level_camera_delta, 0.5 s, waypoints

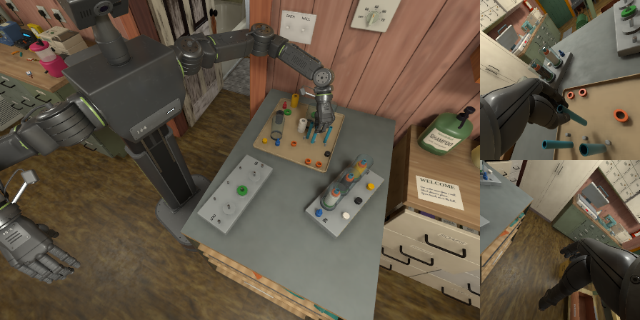R -401 477 112, 0 100 0, 75 0 -67, 81, tips 13 -10 103, 18 89 104, 3 90 105, -11 90 102, -24 88 86. L 295 667 621, 0 100 0, -13 0 99, 5, tips 13 -28 104, 20 -48 106, 5 -44 105, -8 -33 51, -18 -33 46. Base. Camera 1651, -3 81 58, 100 4 0

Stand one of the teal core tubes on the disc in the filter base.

R500500500500500500500t500500500 L389471418500507500495t500486496i498507497m500506497r500500497l500499498 B500500500
